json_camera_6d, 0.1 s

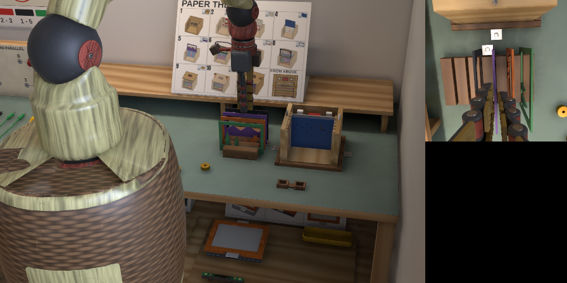R 91 -104 1640, 5 85 52, -25 52 -82, 6. Base. Camera 1708, -5 -85 -52
{"arm": {"position": [0.091, -0.104, 1.640], "rotation": [0.967, 0.091, -0.238, -0.251, 0.515, -0.820], "gripper": 0.006}, "base": [0.000, 0.000, 0.000]}

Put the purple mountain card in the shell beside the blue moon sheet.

{"arm": {"position": [0.091, -0.099, 1.644], "rotation": [0.966, 0.085, -0.242, -0.251, 0.517, -0.819], "gripper": 0.012}, "base": [0.000, 0.000, 0.000]}
